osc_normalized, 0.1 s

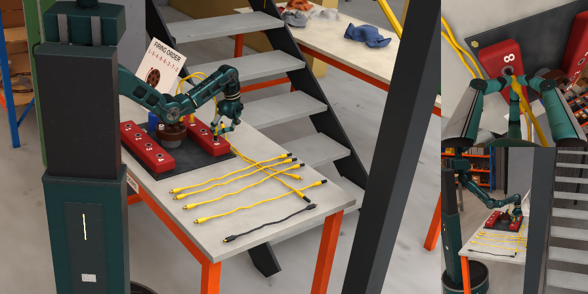R 372 -390 960, 8 40 -91, 15 90 41, 11, tips 0 -13 151, 12 7 152, -12 7 151. Base. Camera -1489 -390 1952, 87 -1 -50, 2 -100 6

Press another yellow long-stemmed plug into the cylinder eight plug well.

[-0.001, 0.002, -0.004, 0.000, 0.000, 0.000, 1.00, 0.000, 0.000, 0.000, 0.000, 0.000, 0.000, 0.000, 0.000, 0.000, 0.000, 0.000, 0.000]
